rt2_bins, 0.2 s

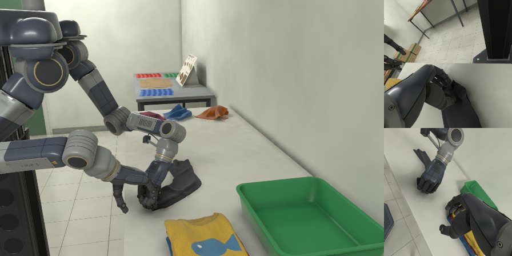R 280 -283 917, 8 5 -100, 85 53 9, 41, tips 15 19 124, 21 75 125, 4 75 125, -12 76 122, -27 78 110. L 333 -106 819, 5 4 -100, 74 67 6, 35, tips 15 -22 125, 21 -72 125, 4 -72 125, -13 -73 122, -28 -74 110. Base. Camera 300 -1071 1377, 17 94 -31, 98 -18 -1

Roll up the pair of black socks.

0 128 128 128 128 128 128 144 128 128 128 128 128 128 128 128 128 128 128 128 128 128 128 128 128 127 128 128 128 162 128 128 128 128 128 128 128 128 128 128 128 128 128 128 128 128 128 128
